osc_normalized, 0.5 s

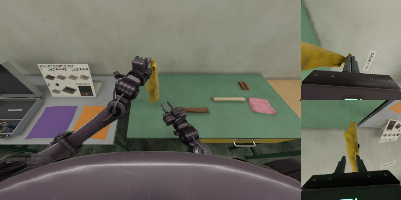R 426 -88 1149, 90 37 -21, -38 92 0, 32. L 547 9 1350, 93 -34 -9, 8 -3 100, 2. Base. Head 0 56. Camera 124 1 1642, 56 0 -83, 0 -100 0

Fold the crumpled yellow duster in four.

[0.111, 0.155, 0.070, 0.000, 0.001, -0.129, 0.42, 0.031, -0.032, -0.018, -0.003, -0.005, 0.037, 0.98, 0.000, 0.000, 0.000, 0.000, 0.000]
